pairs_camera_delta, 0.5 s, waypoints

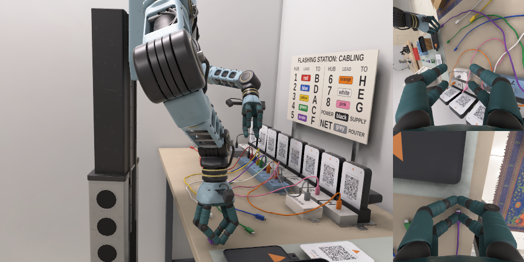R 46 249 772, 2 100 1, -95 2 -31, 0, tips 19 -7 127, 19 4 126, -19 6 127, -19 -6 127. L 192 -5 1129, -4 82 -57, -2 57 82, 38, tips 19 27 131, 19 -27 131, -19 -27 131, -19 27 131. Base. Camera 407, 3 -98 -18

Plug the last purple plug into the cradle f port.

R: position x=+0 y=+4 z=+0 rotation rx=+0.0 ry=+0.0 rz=+0.0 grip=+13 thumb thumb_x=+0 thumb_y=-7 thumb_z=+4 index index_x=+0 index_y=+10 index_z=+5 middle middle_x=+0 middle_y=+9 middle_z=+5 ring ring_x=+0 ring_y=-9 ring_z=+5 | L: position x=+0 y=+0 z=+0 thumb thumb_x=+0 thumb_y=+0 thumb_z=+0 index index_x=+0 index_y=+0 index_z=+0 middle middle_x=+0 middle_y=-1 middle_z=+0 ring ring_x=+0 ring_y=+1 ring_z=+0 | base forward=+0 left=+0 turn_left=+0.0
